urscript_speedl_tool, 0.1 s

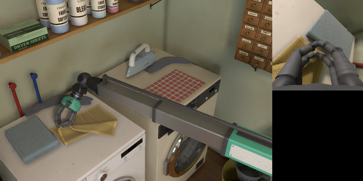R -384 987 1047, -50 71 -49, -86 -42 28, 0, tips 18 -2 147, 18 7 148, -18 0 145, -18 -15 145. Camera 1062, -1 60 80, 100 2 0

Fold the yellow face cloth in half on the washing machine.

speedl(in_tool([-0.054, -0.012, 0.064, 0.46, -0.31, -0.35]), a=5)
rq_move(255)
set_thumb([0.000, 0.000, 0.000])
set_index([0.000, 0.000, 0.000])
set_middle([0.000, 0.000, 0.000])
set_ring([0.000, 0.000, 0.000])
